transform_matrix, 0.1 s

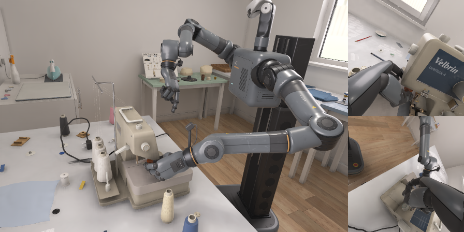R 516 144 1000, 41 -11 -91, -42 86 -30, 0, tips 35 77 95, 30 110 121, 6 40 65, -13 38 60. L 576 404 861, 51 -71 -49, -72 -66 19, 7, tips 16 -29 123, 25 -59 124, 6 -45 63, -14 -43 57. Base. Camera 605 1051 1312, -14 -91 -38, -99 12 6
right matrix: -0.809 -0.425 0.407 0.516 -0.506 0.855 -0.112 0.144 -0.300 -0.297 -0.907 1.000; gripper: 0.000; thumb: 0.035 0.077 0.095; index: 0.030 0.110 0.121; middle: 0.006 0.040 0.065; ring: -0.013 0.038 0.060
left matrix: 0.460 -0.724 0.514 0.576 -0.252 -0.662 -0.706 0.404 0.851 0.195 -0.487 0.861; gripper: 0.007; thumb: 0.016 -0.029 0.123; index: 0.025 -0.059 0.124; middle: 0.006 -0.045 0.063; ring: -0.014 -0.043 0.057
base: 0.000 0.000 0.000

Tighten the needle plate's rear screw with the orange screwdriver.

right matrix: -0.809 -0.425 0.406 0.516 -0.506 0.855 -0.113 0.145 -0.299 -0.297 -0.907 1.000; thumb: 0.035 0.077 0.094; index: 0.029 0.110 0.120
left matrix: 0.434 -0.784 0.444 0.577 -0.295 -0.590 -0.752 0.403 0.851 0.195 -0.487 0.859; gripper: 0.000; thumb: 0.019 -0.051 0.116; index: 0.023 -0.040 0.115; ring: -0.013 -0.043 0.057
